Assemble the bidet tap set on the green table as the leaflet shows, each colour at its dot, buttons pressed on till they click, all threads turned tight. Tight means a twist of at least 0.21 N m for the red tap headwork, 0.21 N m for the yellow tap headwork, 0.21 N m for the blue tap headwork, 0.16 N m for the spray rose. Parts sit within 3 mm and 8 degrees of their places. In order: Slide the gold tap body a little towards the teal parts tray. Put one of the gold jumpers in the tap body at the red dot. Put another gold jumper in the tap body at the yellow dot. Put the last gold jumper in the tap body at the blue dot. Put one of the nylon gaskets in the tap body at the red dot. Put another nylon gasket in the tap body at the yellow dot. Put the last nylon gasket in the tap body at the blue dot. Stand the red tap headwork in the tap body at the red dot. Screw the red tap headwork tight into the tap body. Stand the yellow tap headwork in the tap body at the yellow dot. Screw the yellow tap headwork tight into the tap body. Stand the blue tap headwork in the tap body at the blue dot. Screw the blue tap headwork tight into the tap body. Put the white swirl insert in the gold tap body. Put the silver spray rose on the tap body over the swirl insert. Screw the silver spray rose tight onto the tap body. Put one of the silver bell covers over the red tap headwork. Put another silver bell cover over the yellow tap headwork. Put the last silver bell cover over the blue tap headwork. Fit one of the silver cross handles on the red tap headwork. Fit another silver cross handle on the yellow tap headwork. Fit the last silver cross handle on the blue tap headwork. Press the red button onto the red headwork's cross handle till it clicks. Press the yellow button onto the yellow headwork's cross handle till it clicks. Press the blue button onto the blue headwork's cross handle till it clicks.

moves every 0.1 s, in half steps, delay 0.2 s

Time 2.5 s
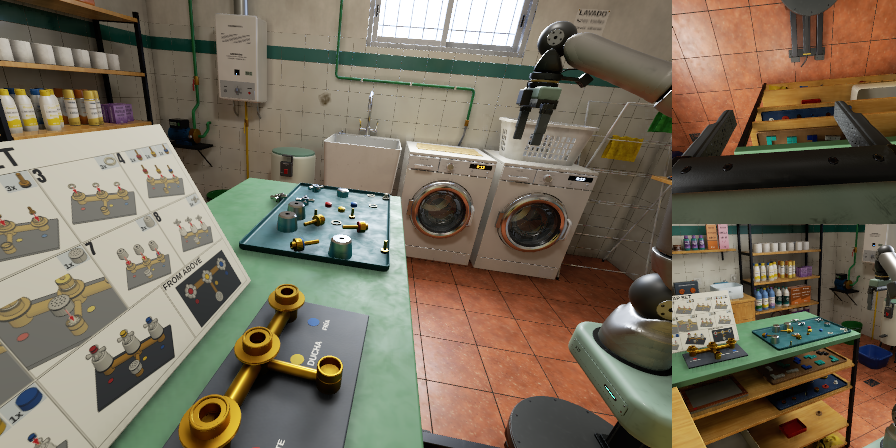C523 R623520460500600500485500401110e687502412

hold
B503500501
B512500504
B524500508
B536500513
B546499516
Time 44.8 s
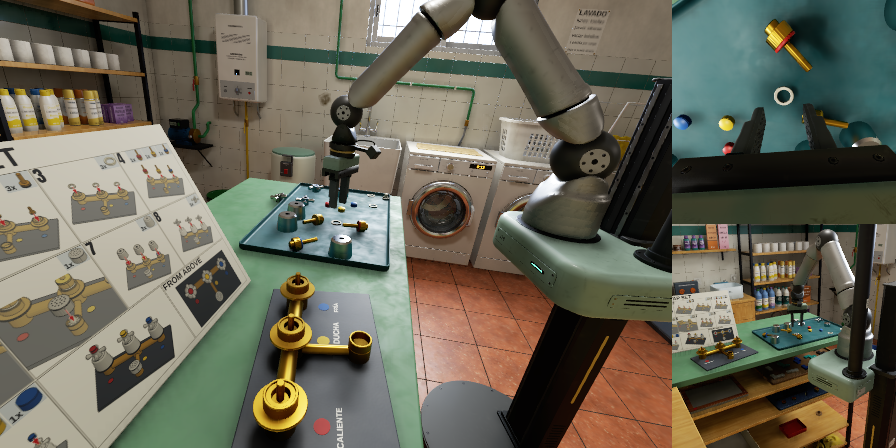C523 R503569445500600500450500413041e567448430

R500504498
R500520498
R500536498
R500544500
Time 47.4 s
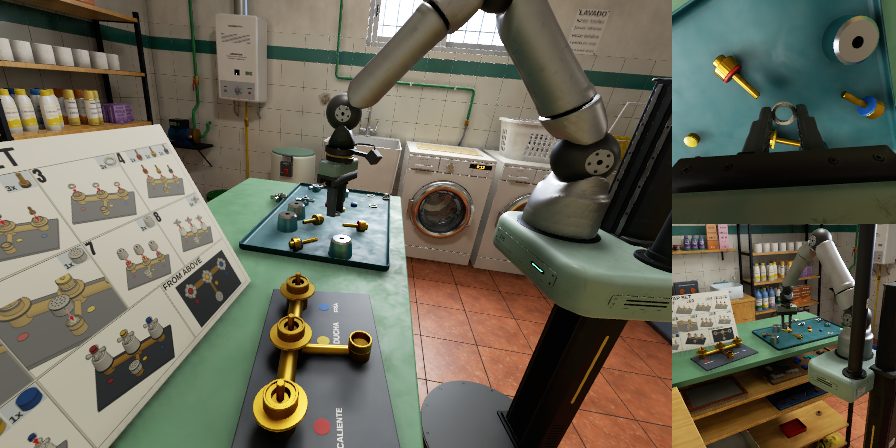C523 R501568423500600500451500413026e566447421

R488486378
R486488378
R486490378
R486488378
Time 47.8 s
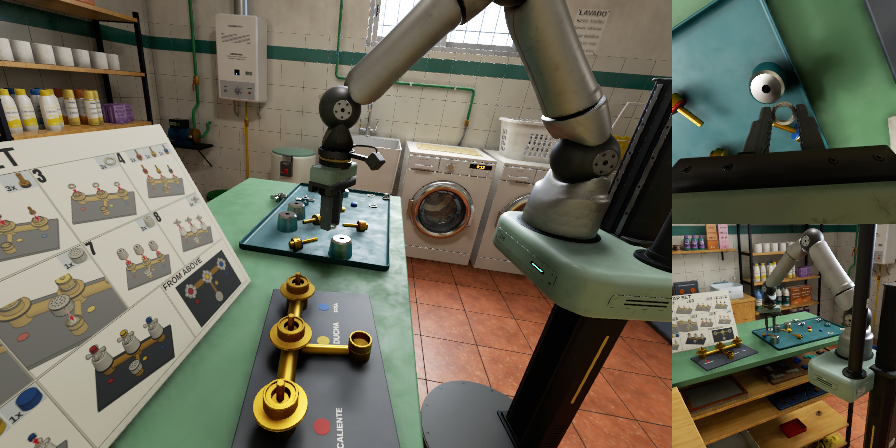C523 R498565396500600500451500413026e566447408

R488488378
R488488378
R486488378
R486488376
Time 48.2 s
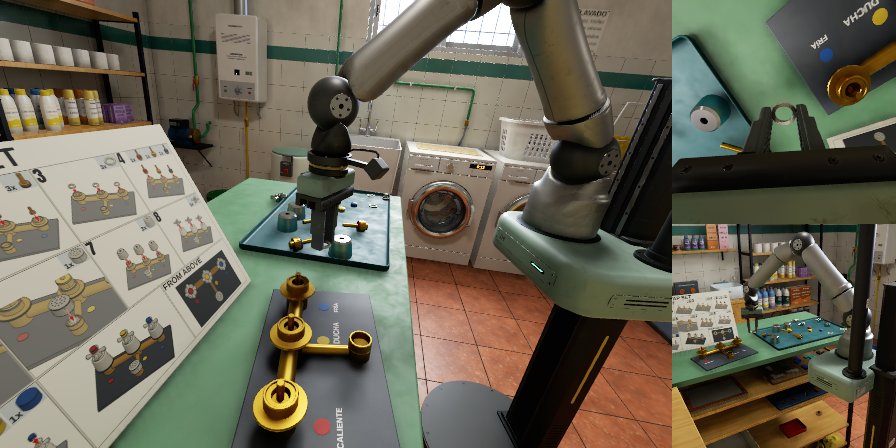C523 R496562369500600500451500413026e565450395

R488488378
R489488380
R488488378e485548446
R486490376
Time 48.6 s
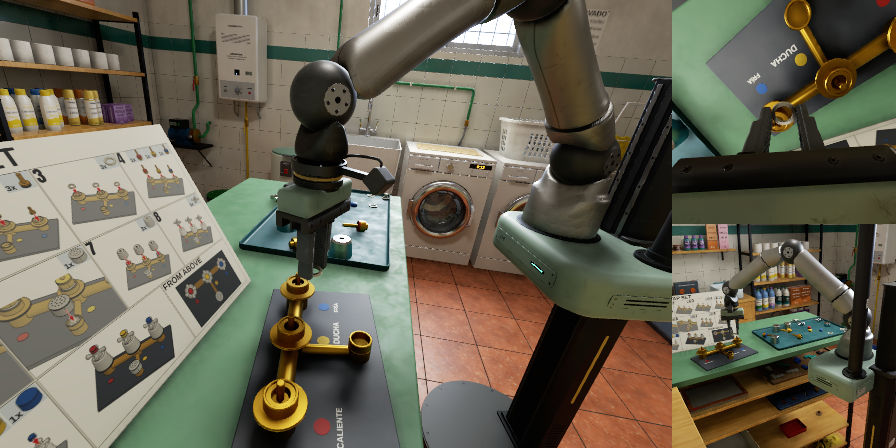C523 R493559342500600500451500413026e563457382

R487496380
R489506384
R490522406
R492536436
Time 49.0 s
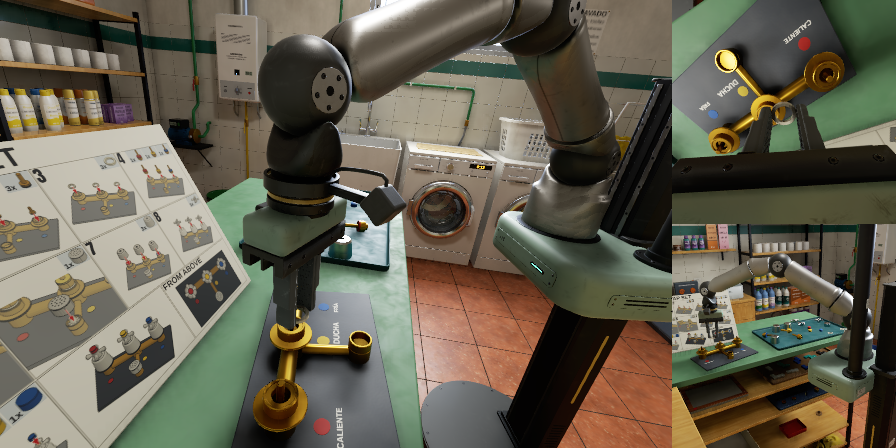C523 R490558315500600500451500413026e560470368

R495538464
R497534484
R499520496
hold
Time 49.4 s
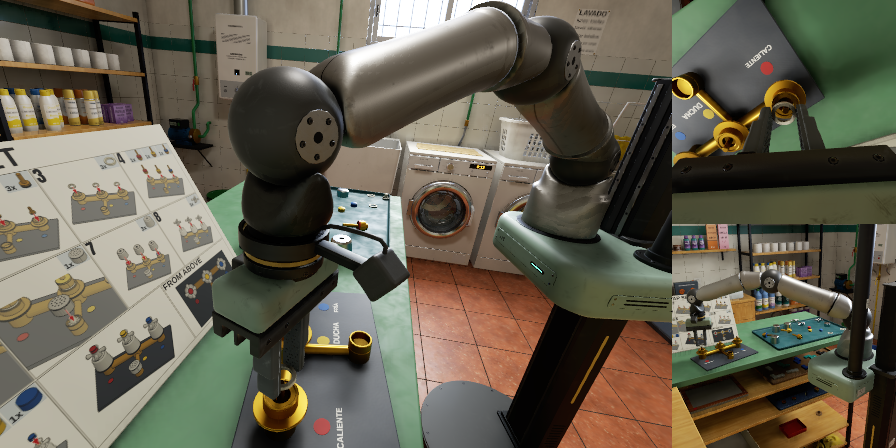C523 R489566302500600500451500413026e557487358

hold
hold
R500504500
R500510500
